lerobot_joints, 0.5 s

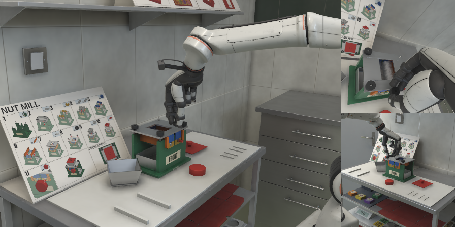R joints -22 -3 103 -51 67 41, 590 123 199, 0 -1 -100, 90 -43 0, 16, tips 20 46 177, 34 83 178, 9 85 178, -14 59 80, -31 59 72. Torso joints 408. Base. Camera -190 907 530, 69 -67 -27, -69 -72 2
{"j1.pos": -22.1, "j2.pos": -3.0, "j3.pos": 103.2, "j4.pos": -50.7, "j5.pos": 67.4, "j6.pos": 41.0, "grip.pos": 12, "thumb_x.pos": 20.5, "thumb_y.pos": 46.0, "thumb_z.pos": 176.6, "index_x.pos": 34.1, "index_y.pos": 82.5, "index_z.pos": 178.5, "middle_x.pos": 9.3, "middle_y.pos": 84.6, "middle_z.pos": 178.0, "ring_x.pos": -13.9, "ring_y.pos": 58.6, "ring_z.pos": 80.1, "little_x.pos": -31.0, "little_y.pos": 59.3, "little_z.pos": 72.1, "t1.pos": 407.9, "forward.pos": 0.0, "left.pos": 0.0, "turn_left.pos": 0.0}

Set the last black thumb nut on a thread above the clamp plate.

{"j1.pos": -8.2, "j2.pos": 0.6, "j3.pos": 98.9, "j4.pos": -15.0, "j5.pos": 50.2, "j6.pos": -10.2, "grip.pos": 1, "thumb_x.pos": 21.8, "thumb_y.pos": 57.4, "thumb_z.pos": 173.5, "index_x.pos": 32.7, "index_y.pos": 77.5, "index_z.pos": 175.9, "middle_x.pos": 9.0, "middle_y.pos": 78.8, "middle_z.pos": 175.8, "ring_x.pos": -14.4, "ring_y.pos": 61.5, "ring_z.pos": 78.6, "little_x.pos": -30.5, "little_y.pos": 59.3, "little_z.pos": 71.8, "t1.pos": 407.9, "forward.pos": 0.0, "left.pos": 0.0, "turn_left.pos": 0.0}
